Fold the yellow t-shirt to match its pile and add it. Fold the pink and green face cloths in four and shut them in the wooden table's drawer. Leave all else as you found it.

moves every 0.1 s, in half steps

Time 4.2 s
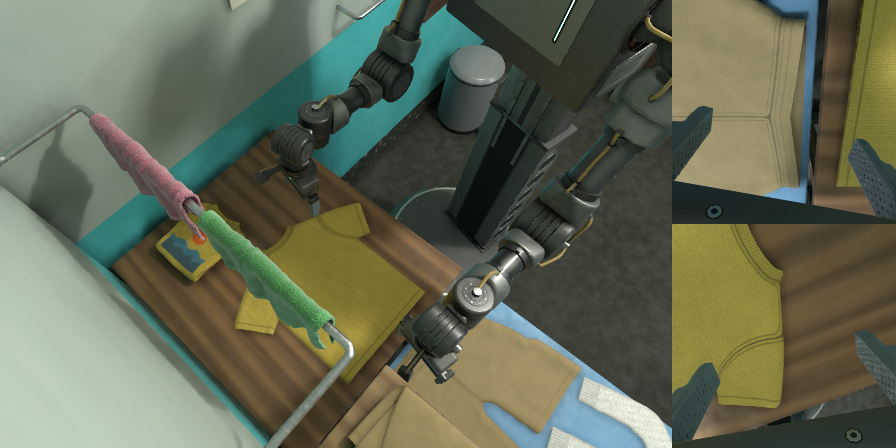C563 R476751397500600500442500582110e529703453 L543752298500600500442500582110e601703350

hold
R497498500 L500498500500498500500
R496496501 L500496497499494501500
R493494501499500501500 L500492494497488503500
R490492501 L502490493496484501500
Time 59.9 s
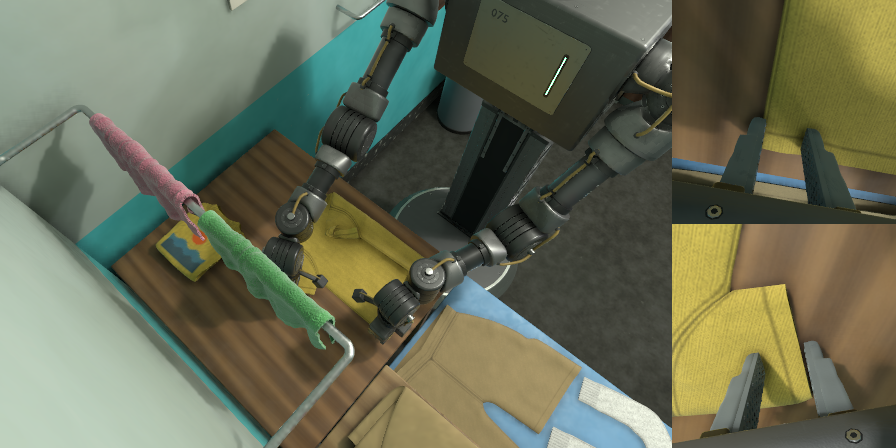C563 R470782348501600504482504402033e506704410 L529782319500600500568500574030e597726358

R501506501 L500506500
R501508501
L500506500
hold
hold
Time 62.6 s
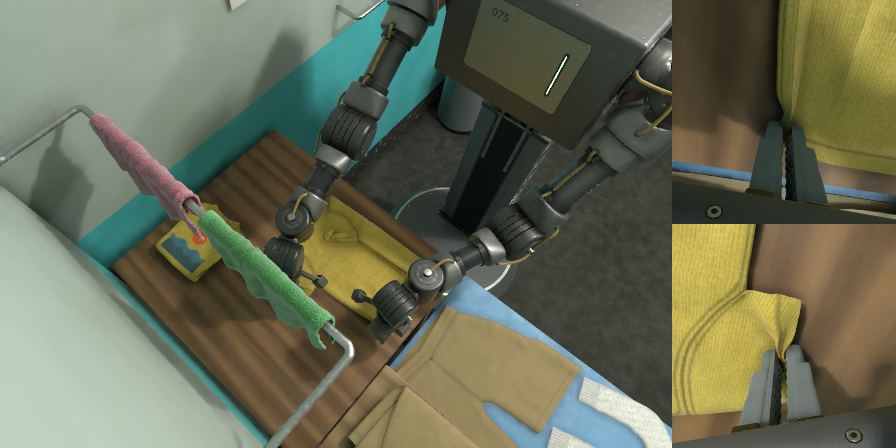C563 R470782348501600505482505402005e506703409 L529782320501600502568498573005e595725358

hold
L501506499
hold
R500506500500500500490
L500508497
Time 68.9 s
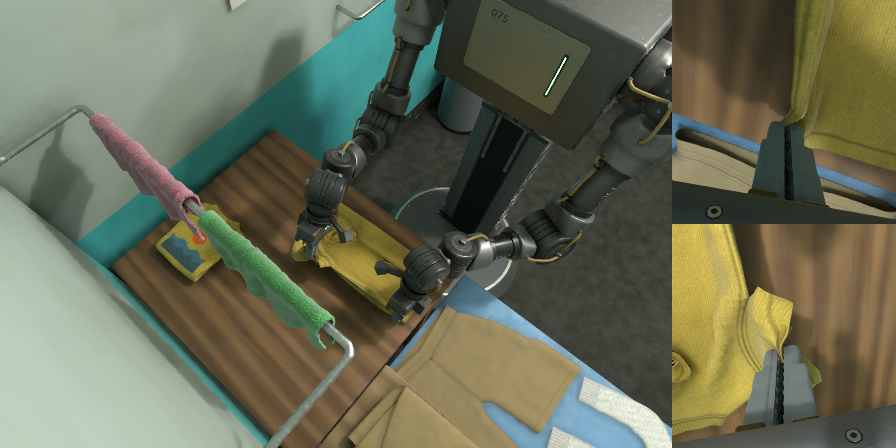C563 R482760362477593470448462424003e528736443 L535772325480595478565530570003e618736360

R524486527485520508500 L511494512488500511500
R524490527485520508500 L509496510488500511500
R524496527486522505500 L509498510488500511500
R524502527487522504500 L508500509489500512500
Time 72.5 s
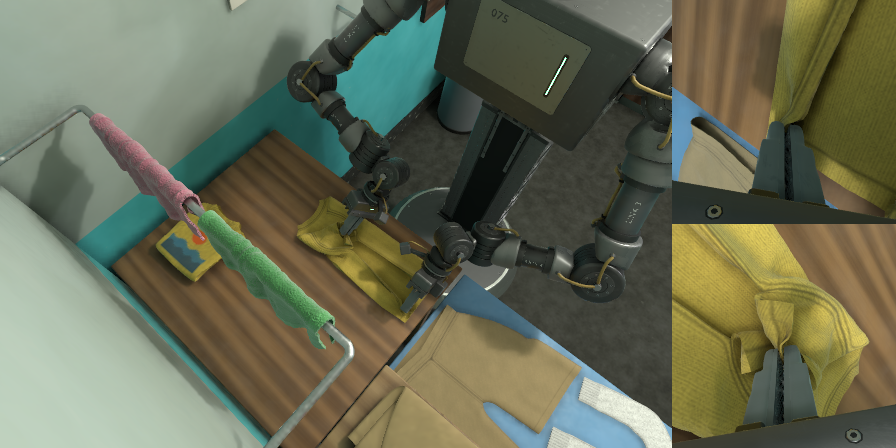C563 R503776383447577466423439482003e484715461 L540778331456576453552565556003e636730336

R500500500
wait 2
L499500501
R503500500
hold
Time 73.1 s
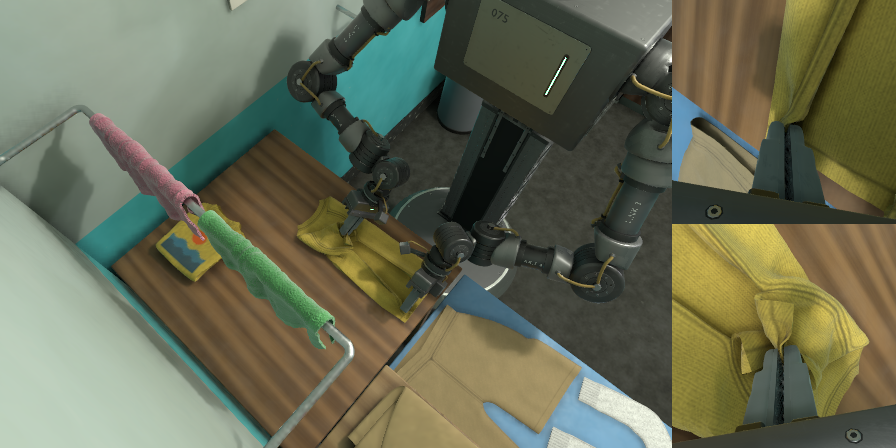C563 R503776383447577466423439482003e484715461 L540778331456576453552565556003e636730336

L500498500
hold
hold
hold
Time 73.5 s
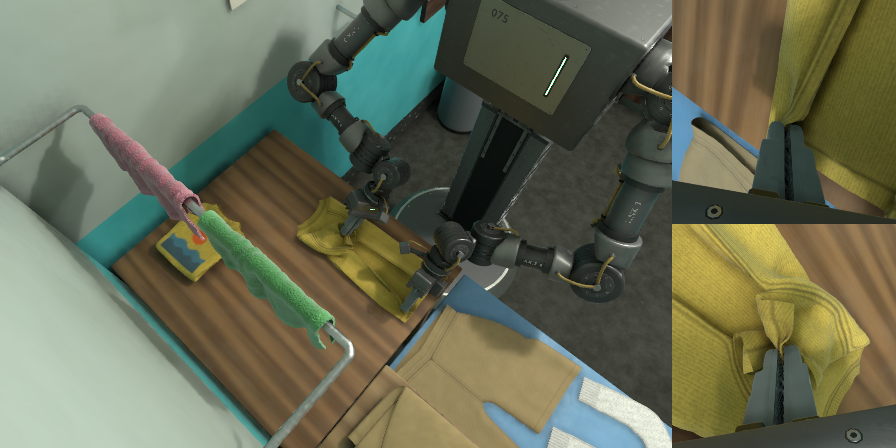C563 R503776383447577466423439482003e484715460 L540778331456576453552565556003e636730336

R503498503501500499523 L503500503501500499524
R507498505503502497500 L507498507503500497500
R510498508504502496500 L508498509503500497500
R510496508503500495500 L510498508502500496500
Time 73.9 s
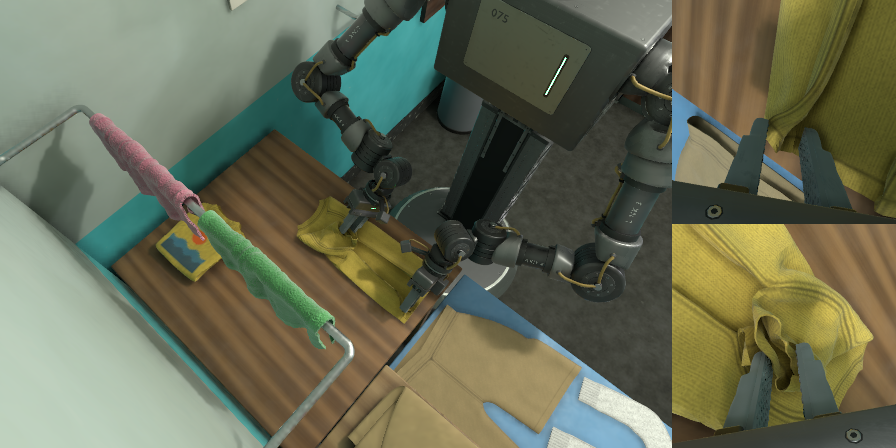C563 R505775385449580468421441481026e486718463 L541778333457578454553563557027e637730337

R510496508503500495500 L510498508505500493500
R511496506503500495500 L507496507507500493500
R514498506503500495500 L507498510507498493500
R514498506503500495500 L509498510506500495500
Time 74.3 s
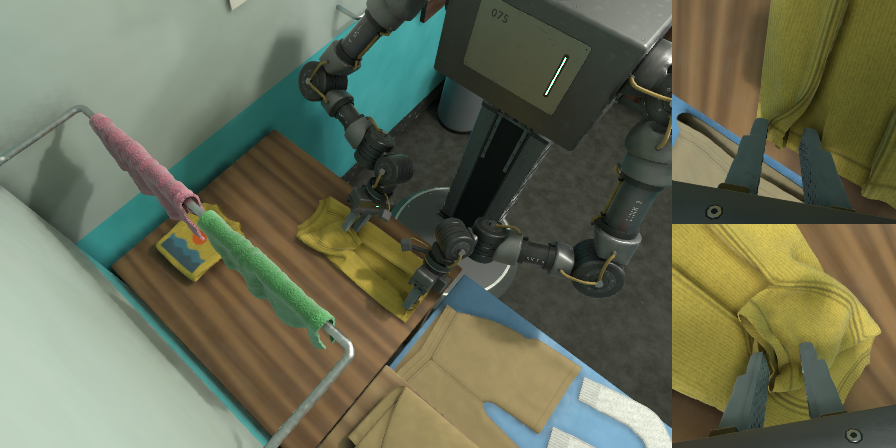C563 R507775386452582470419445479026e490722467 L543777335461582458556557560027e638732340

R514498506505500493500 L509496510506500495500
R514498509505500493500 L509498510506500495500
R510498508 L505498506504500496500
hold
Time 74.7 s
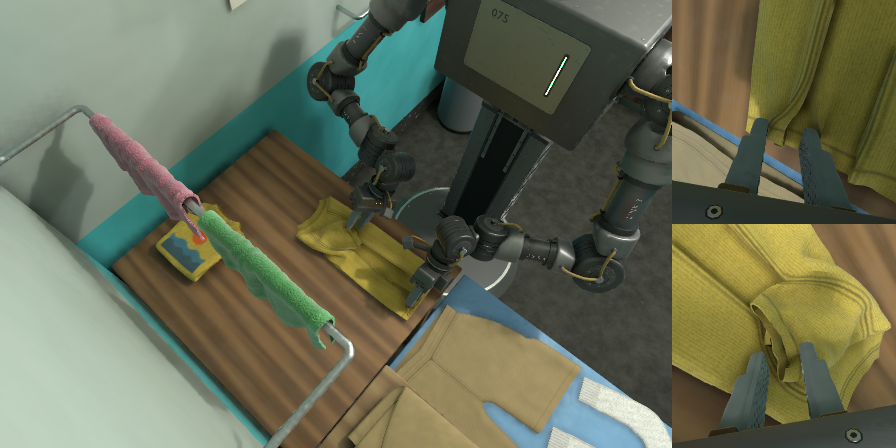C563 R509774387455585472417449478026e495726470 L545777336464585461558553562027e639734343

R499500499
hold
hold
hold
hold
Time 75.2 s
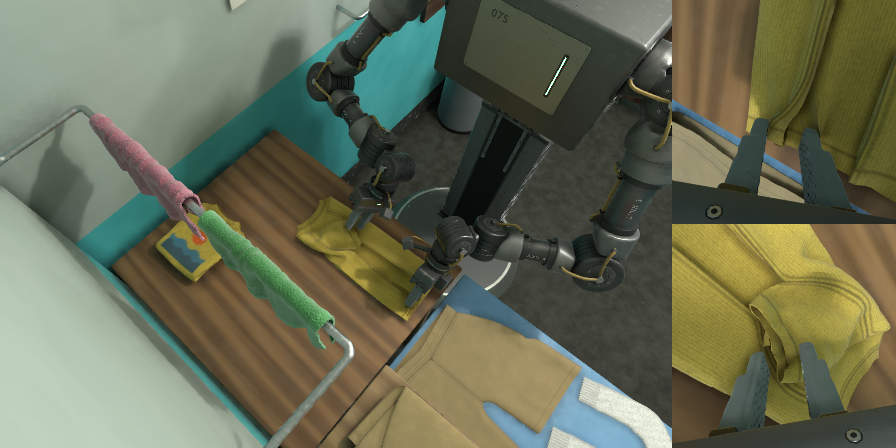C563 R509774387455585472417449478026e495726470 L545777336464585461558553562027e639734344

hold
Le502496493
Le504492483
Le505490479
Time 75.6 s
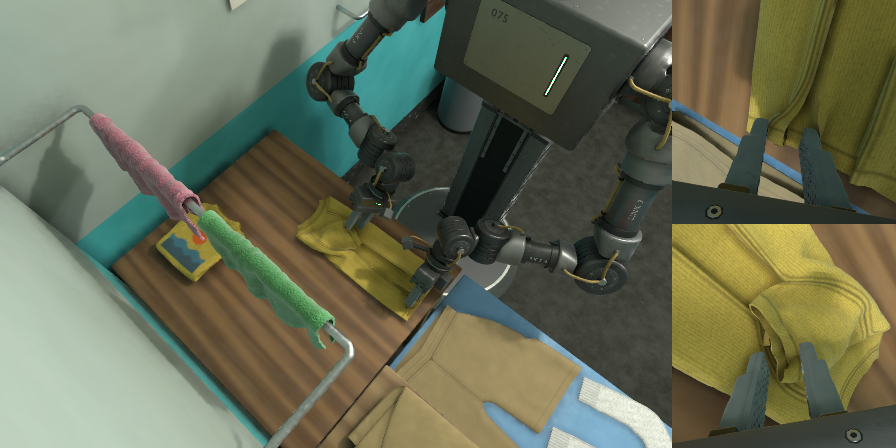C563 R509774387455585472417449478026e495726470 L545777336464585461558553562027e640733342

Le502492482
Le501492486
Le496492487
Le494492487
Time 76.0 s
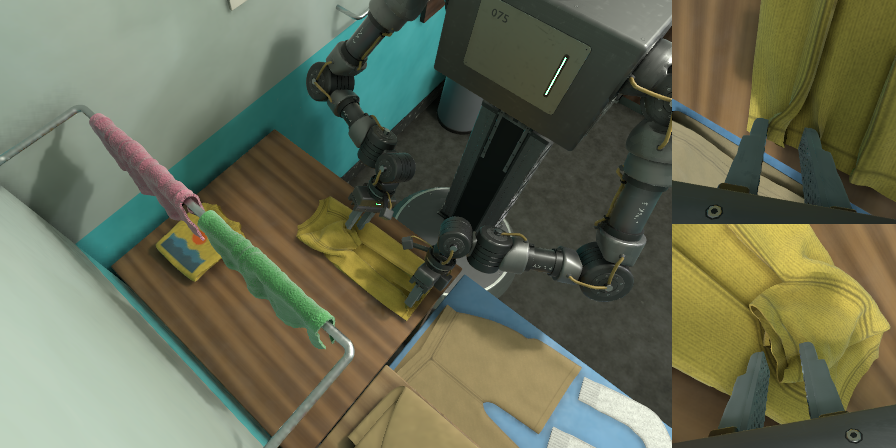C563 R509774387455585472417449478026e495726470 L545777336464584461558554562027e639731337

Le489492488
Le486492488
Le484492488
Le479490486
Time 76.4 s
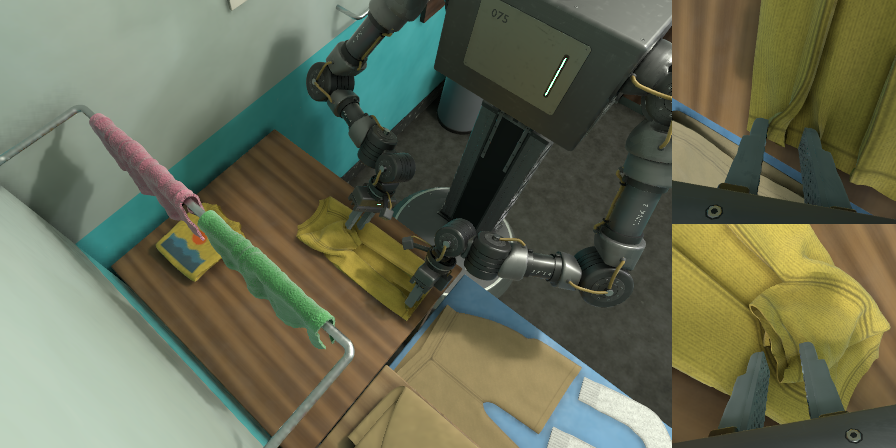C563 R509774387455585472417449478026e495726470 L545777336464584460558554562027e637728334

Le477488486
Le471484483
Le467480481
Le464476478
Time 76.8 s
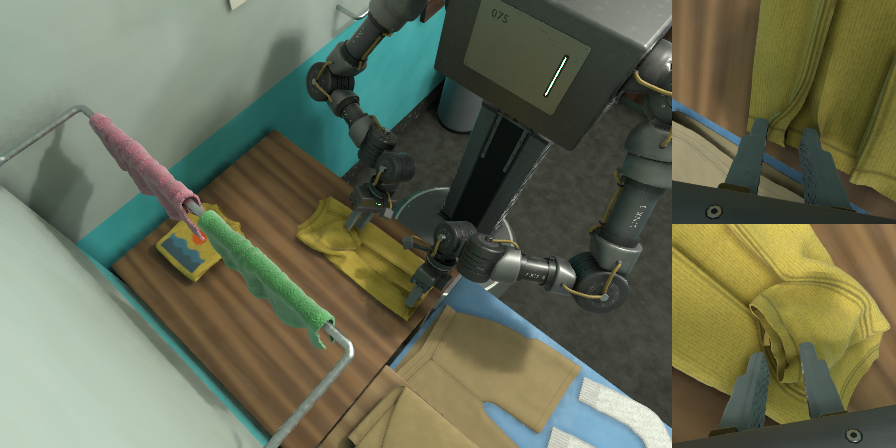C563 R509774387455585472417449478026e495726470 L545777336464584461558554562027e631724329

Le462472475
Le458464471
R503496500499502499507 L501502501503498497500e463474482
R506490500497504497500 L505504506509498492500e471498510
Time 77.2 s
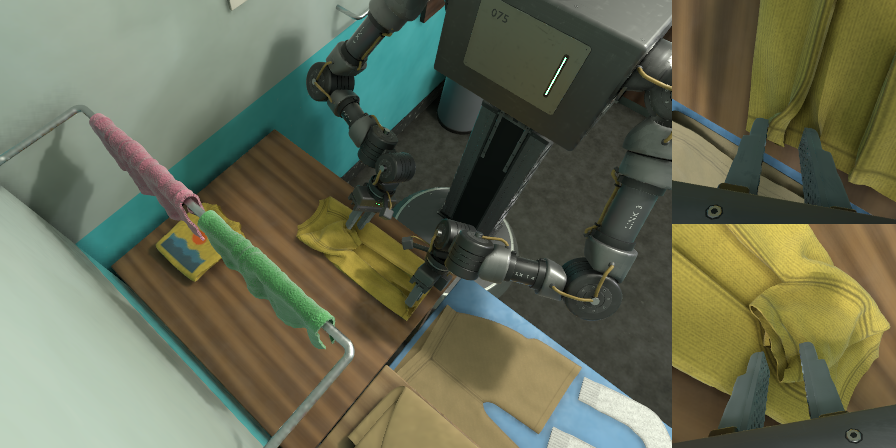C563 R509774387455585472416449479026e495726470 L545777336465585462558552563027e623718324

R511484501493508495500 L503504516516502488500e455484498
R514478501490512495500 L511504515521502481500e431438462
R516474499490512492500 L515504508522498477500e432422454
R516474499490512492500 L518506508524498476500e452438468
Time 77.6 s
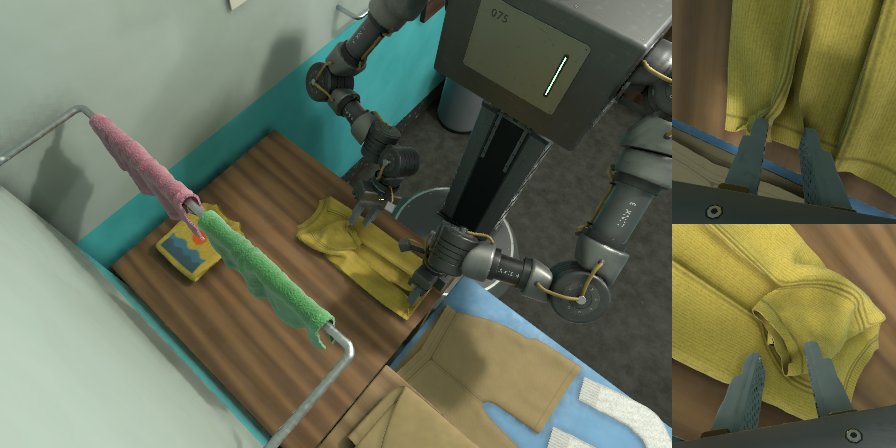C563 R512769387457585470413452489033e495725469 L547778339477594475564534569027e612709319

R517474501490512492500 L518504514524500479500e467454478
R514476501490512495500 L514500512519500483500e473462484
R511484501493510495500 L508498509515500487500e478468488
R507492499496506496500 L503494506509506492500e485474489
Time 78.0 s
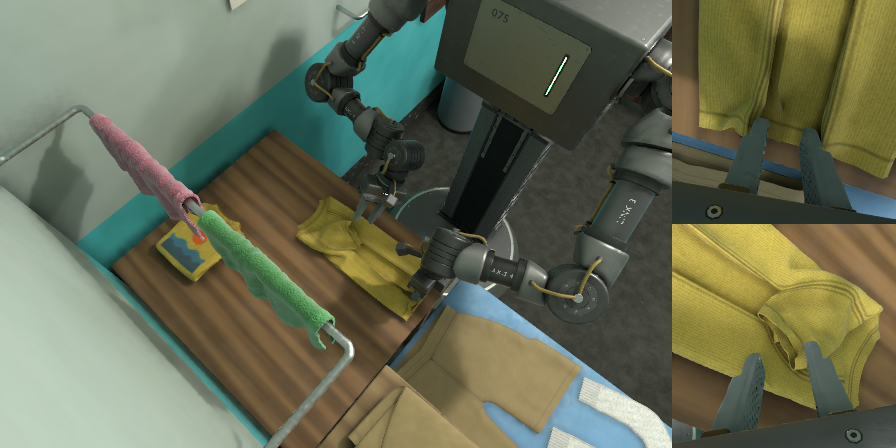C563 R515765387458585468411455499033e494725468 L550778341488598487567518572027e606700315

R507498496497504497500 L500490500503512495500e488474487
R510500493497506497500 L500484497502518496500e485466484
R513498494495508497500 L499478496502522496500e484456482
R516498491493510495500 L497474494502528493500e481450482
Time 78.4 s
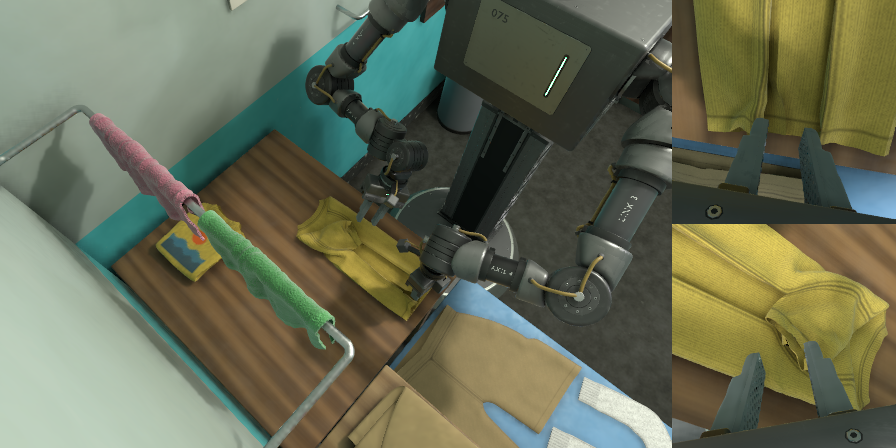C563 R517765386458585467410457505033e494725467 L550774341490599490577514562027e603693312

R516498488493512493500 L497474494502534493500e477446483
R518498490492514491500 L496476496503536492500e475444485
R519498491490514492500 L496482493502538493500e482456489
R520496490492512494500 L495490491500538494500
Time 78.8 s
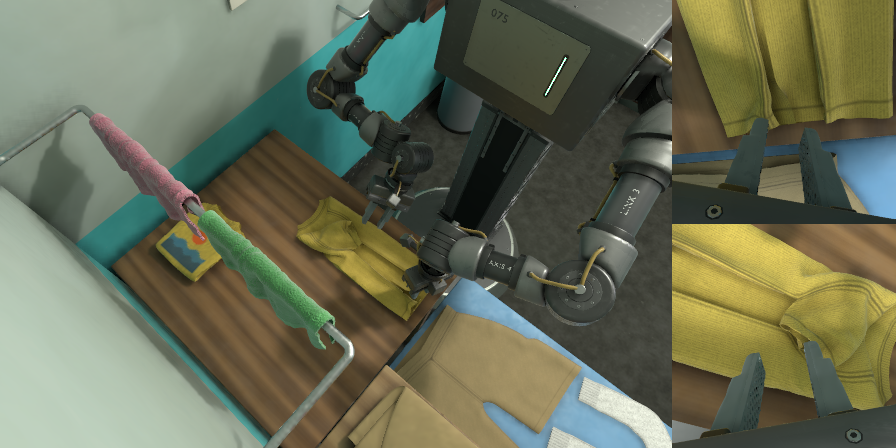C563 R521764384460585466408463516033e495726463 L549770339493600493592509539027e598682309

R522498488493514493500 L495498491502538496500
R521498487492514491500 L492498491503538500500
R519498488490514492500 L493500490503538500500
R519496488492512494500 L492500491501540501500
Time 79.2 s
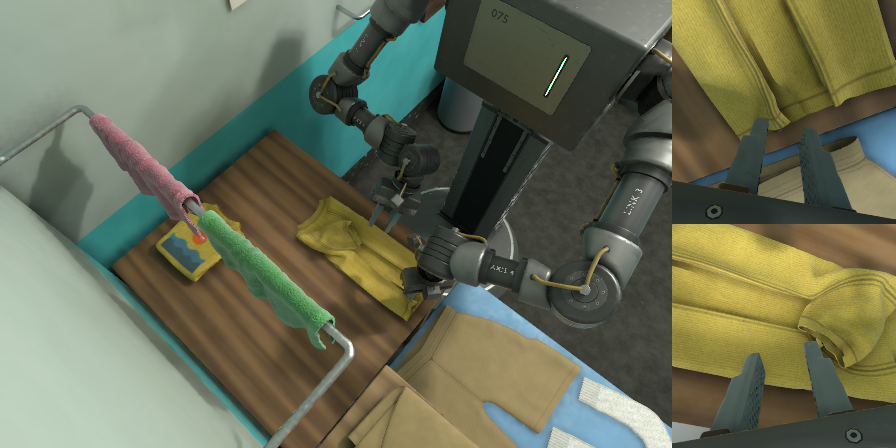C563 R525764381461585465409470528033e497726460 L547770337492600497599508512027e599680308

R519496488493512493500 L490500492501540501500
R519498488492514491500 L491502490501538501500
R520498490490514492500 L491502490503538500500
R519498488490514492500 L491502490501538501500
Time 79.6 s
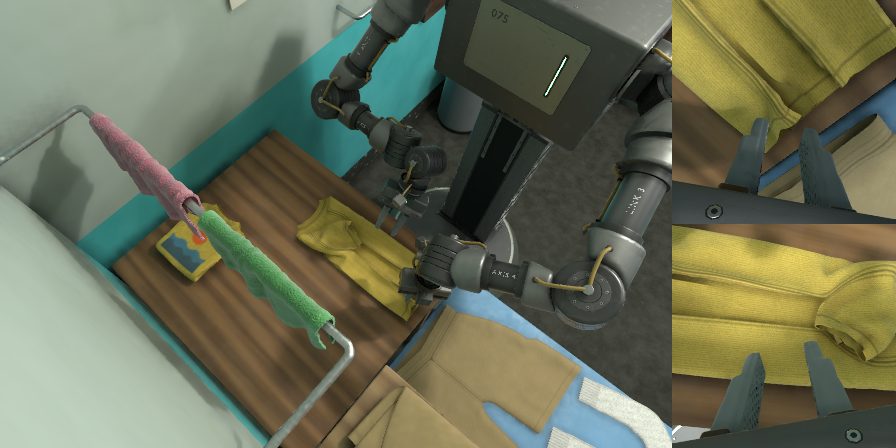C563 R530763379462585464411477538033e498726456 L545770335491600501598509483027e599679307

R519498488492514491500 L489502488501540501500
R519498488492514491500e505496479 L489504488501540501500
R520498490493512493500 L491504490503538500500
R519498488492512494500 L489504488501536501500e487484501
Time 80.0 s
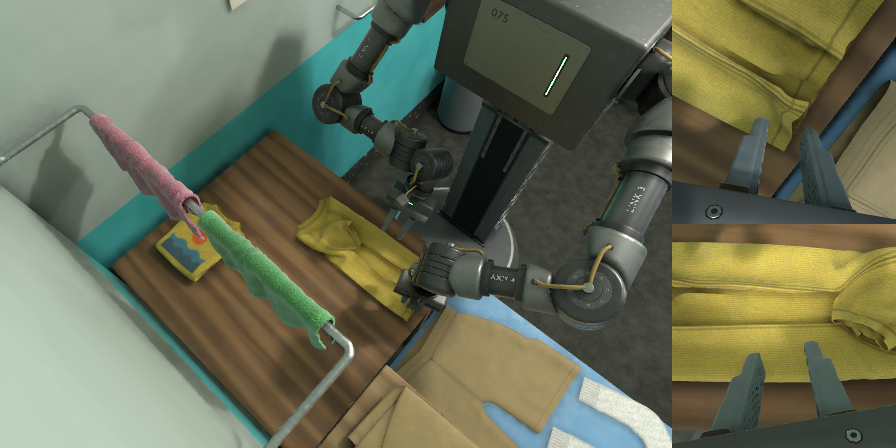C563 R534763376463585462414484548033e499726452 L543771333492600504589510456027e599677306

R518498490492512494500 L488504489501532501500e484478501
R513496491495510494500 L490504492500528500500e487488504
R512498495496508496500 L493504493500524500500e496502504
R509500498497506497500 L495504494501518501500
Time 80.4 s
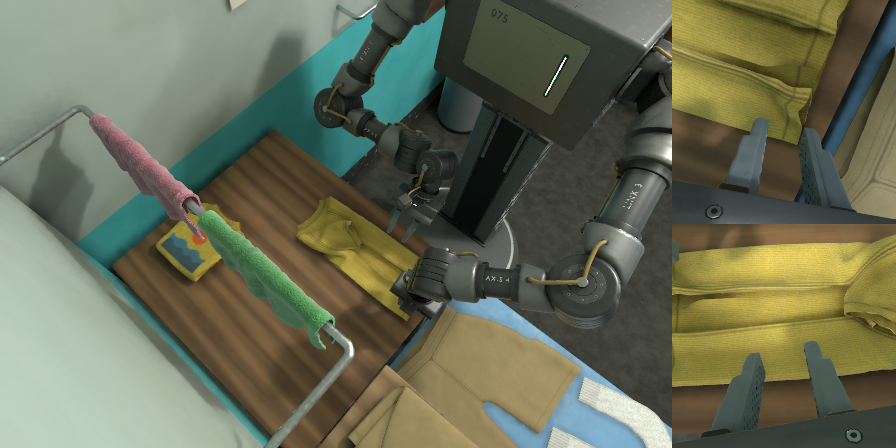C563 R536762374464585461417490555033e500725448 L541772331492599507579510439027e597675307

R506500497497504497500 L497502494501510501500
R503500497499502499500 L500502497500504500500
L500500500
hold
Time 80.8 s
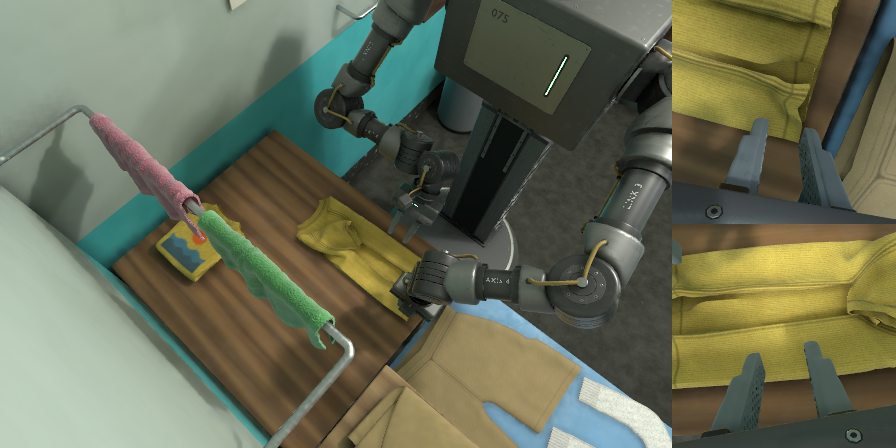C563 R537762374464585461418491556033e501725448 L541772331492599507577510437027e597675307

hold
hold
R507500493500502500500 L500500500500500500507
R518500487500504500500
R528500477500506500500
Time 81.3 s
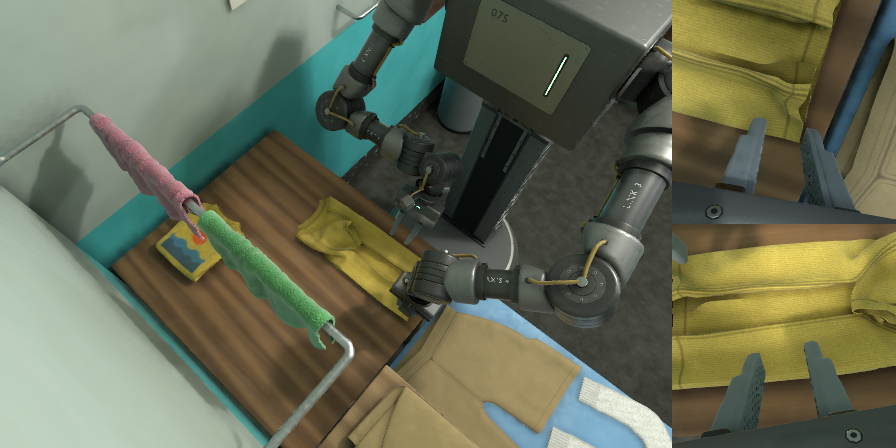C563 R538762373463585462419491557033e502725446 L541772331492599507577510437034e596675307

R536502468500510500500 L501502499
R540504464501512501500
R543506464500512503500 L501502499
R543508464499512501500 L500502497
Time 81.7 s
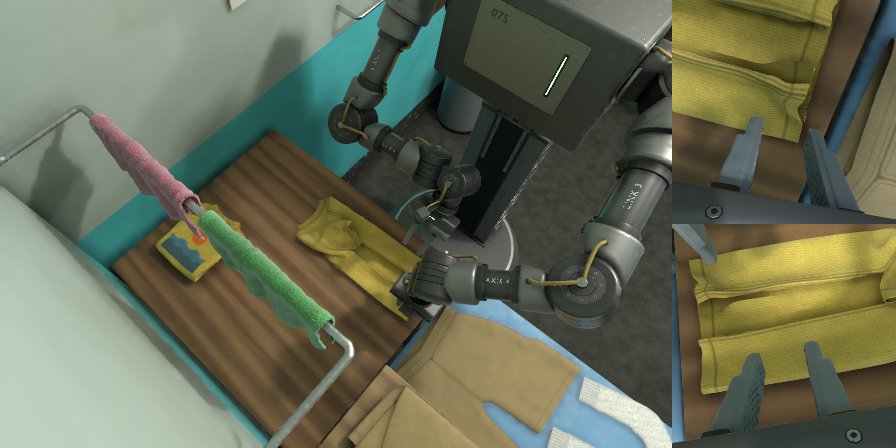C563 R547763365460584465423490563033e510726435 L541773330492599507577510437034e597675307

R540510464500510500500
R539516465500506500500
R537520467 L500502500
R536526468 L501502499
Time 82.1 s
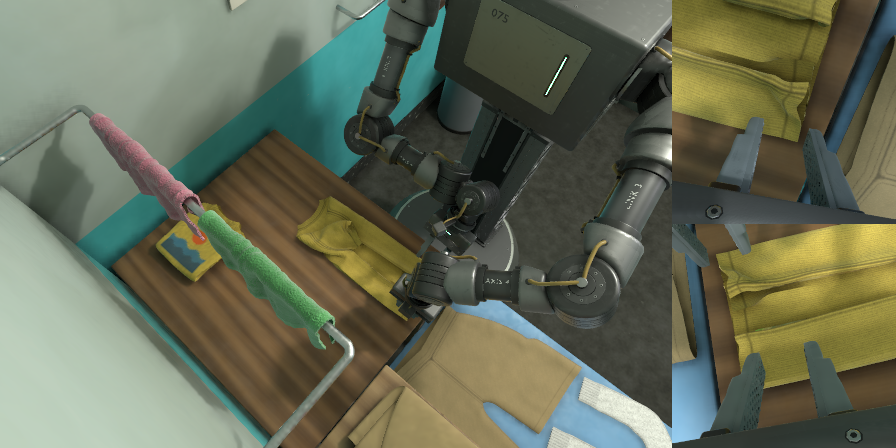C563 R555767358457584467427489567033e520726427 L541773330492599507577510437034e597675307

R534530472
R525526480
R516520485 L500500500
R507510493
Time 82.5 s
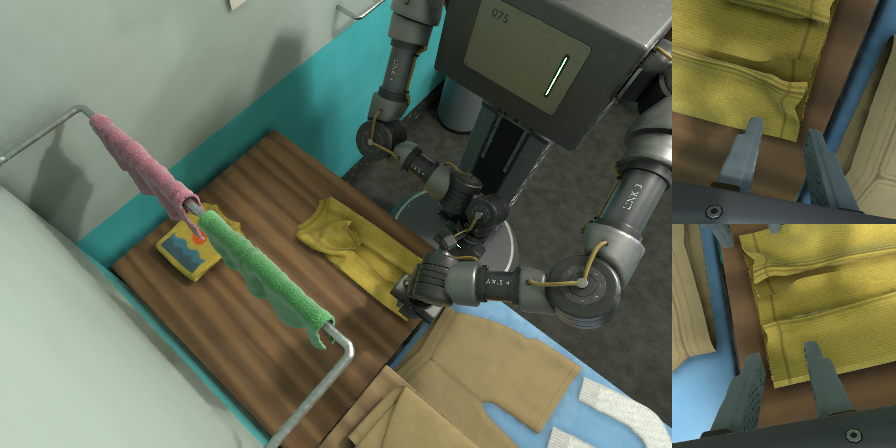C563 R560772353457584467427489567033e527726424 L541773330492599507577510437034e597675307

hold
hold
hold
R500500500
R500504500 L500506500
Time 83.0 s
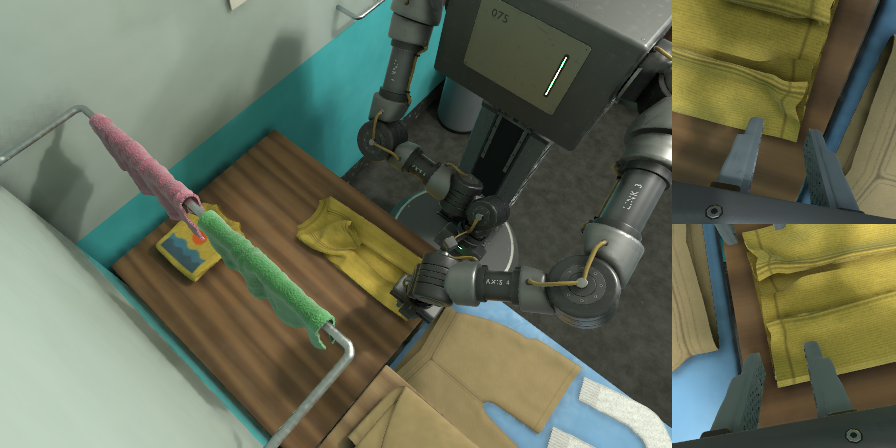C563 R560773352458584467427490567033e527726424 L541773330492599507577510437034e597675307

R501512501 L500512500500502500500
R501518501 L501520499
R501520501 L501524499
R503520500 L501524499
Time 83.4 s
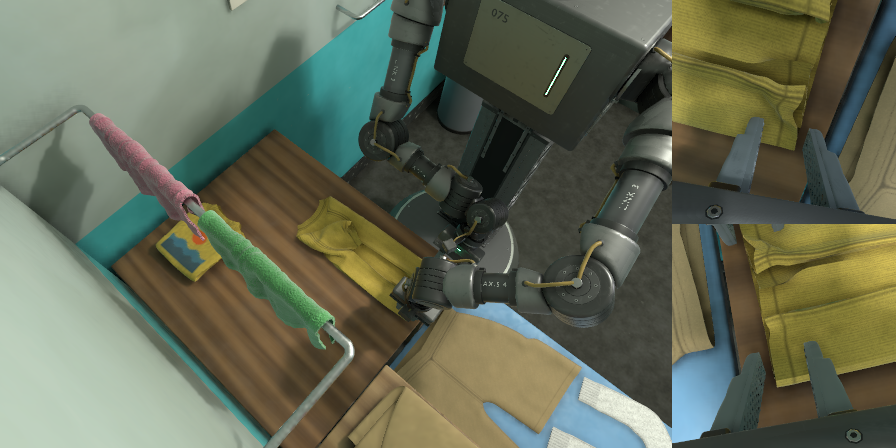C563 R561776353458584467427490567033e528727424 L541778330492599507576510436034e597678308

R501520501 L500520500
R501516501 L500514500
L501508501
L500502500
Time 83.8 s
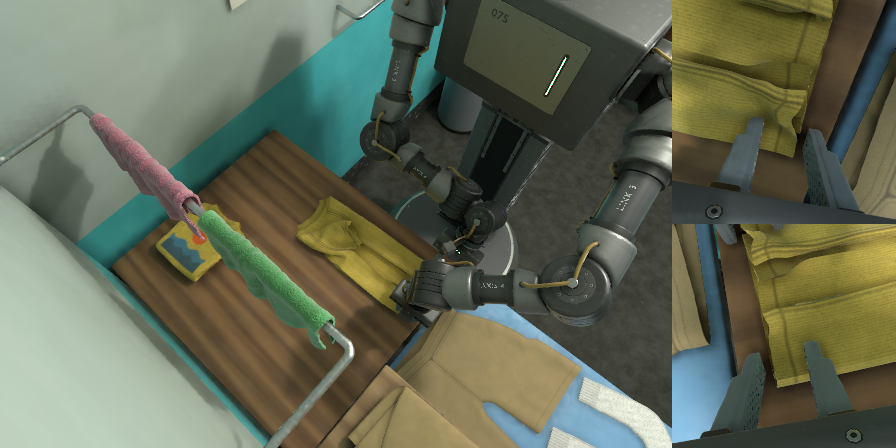C563 R561779353458584467427490567033e529727425 L541780330492599507576510436034e596680309

hold
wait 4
R500502500 L500502500
R499504499 L500504500
R499504499 L500506503
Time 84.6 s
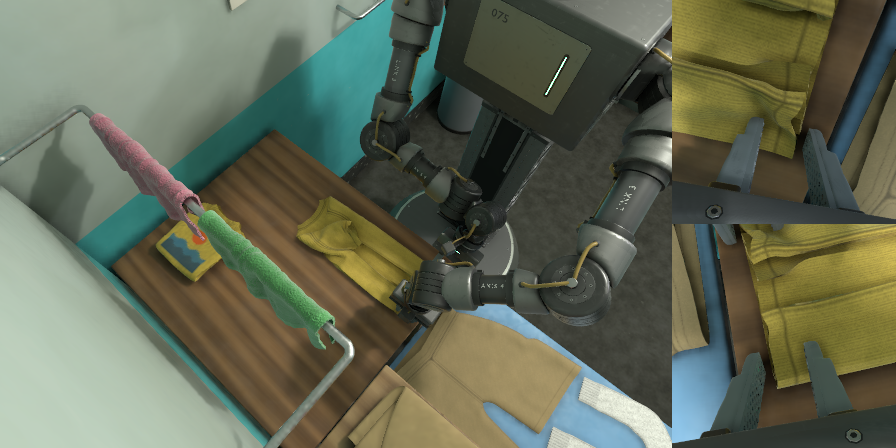C563 R561780353458584467427490567033e529727425 L541781329492599507576510436034e596680309

R496504498 L499504501
R496504498 L500504500
R499504499 L500504500
R499504499 L500506500
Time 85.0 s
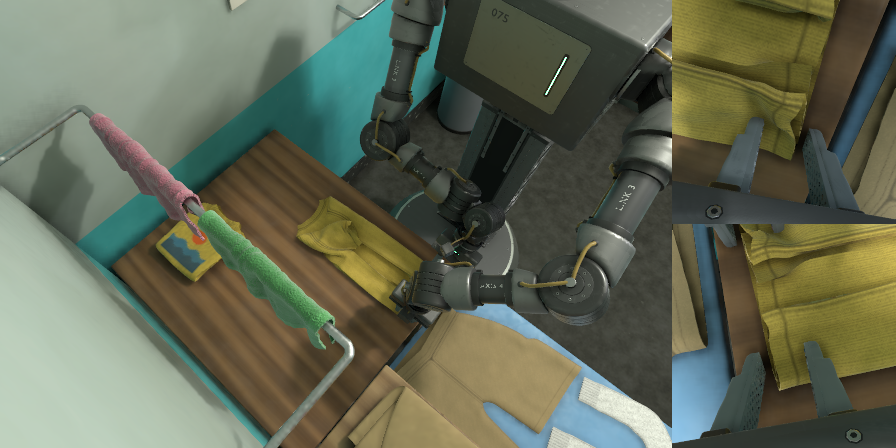C563 R560780352458584467427490567033e529727425 L541782330492599507576510436034e596680309

R499506499
hold
hold
hold
R496506498503502500491 L500506500500500500491
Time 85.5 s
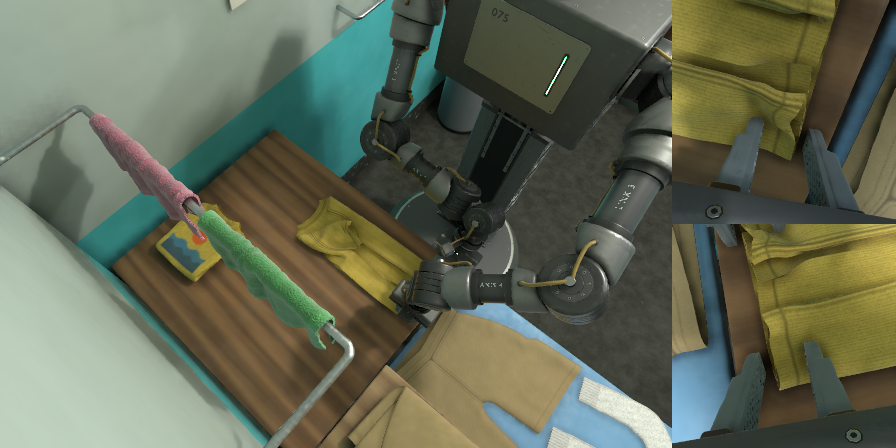C563 R560780352458584467427490567033e529727425 L541782330492599507576510436034e596680310

hold
hold
R497504500500500500500
L500504500501500499497
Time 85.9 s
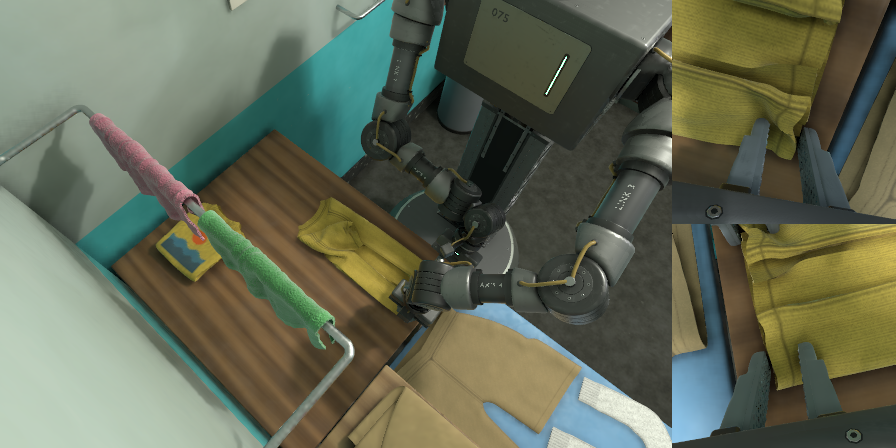C563 R560780352458584467427490568024e529727425 L541782330492599507576510436023e596681310

hold
L501504499500500500500
hold
hold
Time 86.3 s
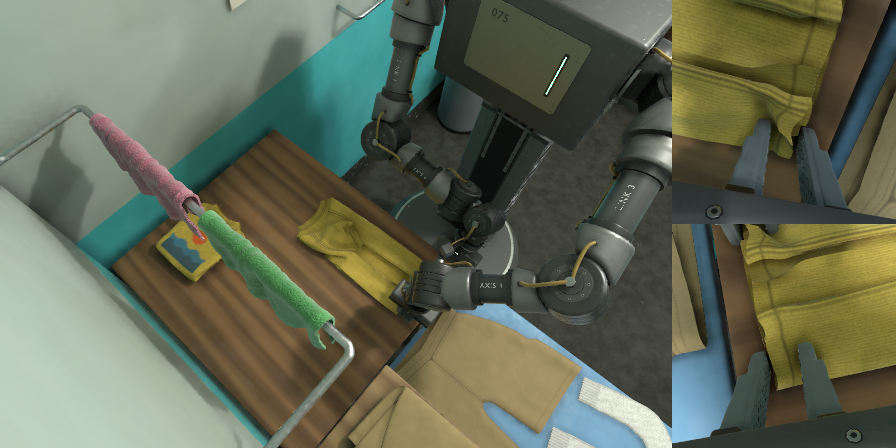C563 R560780352458584467427489568024e529727425 L541782330492599507576511436022e596681310

R499504499500500500490 L501506499500500500492
hold
R496506498
hold
